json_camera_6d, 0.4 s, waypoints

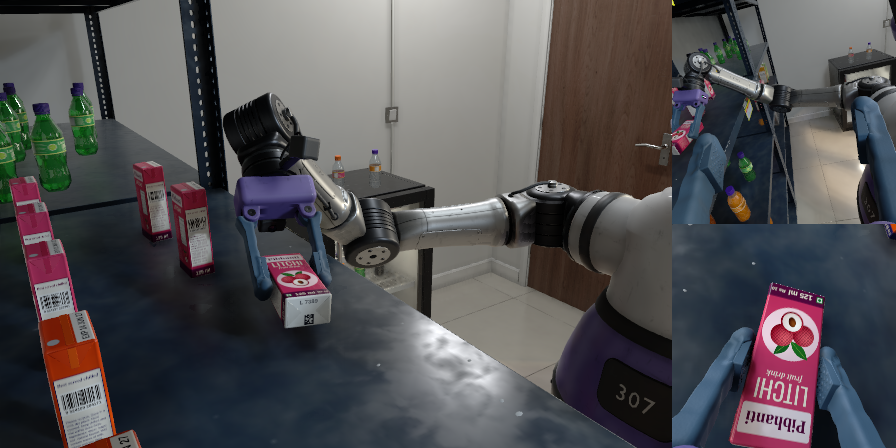R -46 59 577, 23 85 -48, -94 7 -33, 46. L 367 -59 435, -50 -20 84, 86 -23 46, 100. Camera 286, -3 -94 -33
{"right": {"position": [-0.046, 0.059, 0.577], "rotation": [0.251, -0.526, -0.813, -0.941, 0.066, -0.333], "gripper": 0.046}, "left": {"position": [0.367, -0.059, 0.435], "rotation": [-0.097, -0.953, -0.287, 0.858, -0.226, 0.460], "gripper": 0.100}}

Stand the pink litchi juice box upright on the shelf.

{"right": {"position": [-0.050, 0.034, 0.592], "rotation": [0.612, -0.415, -0.673, -0.788, -0.248, -0.563], "gripper": 0.037}, "left": {"position": [0.368, -0.059, 0.436], "rotation": [-0.097, -0.953, -0.287, 0.858, -0.226, 0.461], "gripper": 0.100}}
